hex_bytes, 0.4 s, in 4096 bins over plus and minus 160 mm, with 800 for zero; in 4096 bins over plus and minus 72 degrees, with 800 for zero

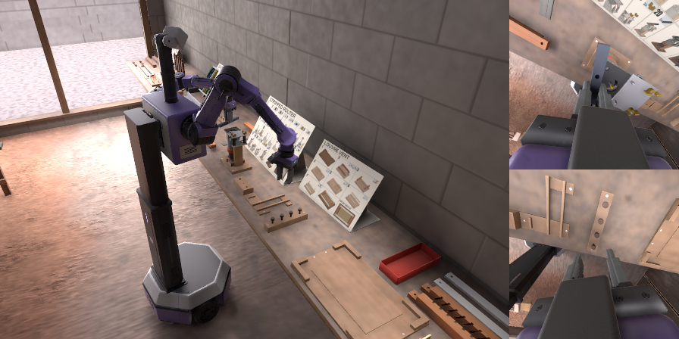R 127 880 1348, -1 100 0, 79 1 -61, 43. L -158 857 1940, 3 100 2, 72 -1 -69, 15. Base. Camera 1131, 0 52 85, 100 1 0

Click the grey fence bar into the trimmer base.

8008008008008008008A97A7A2D8D78007DA953FFF800800800
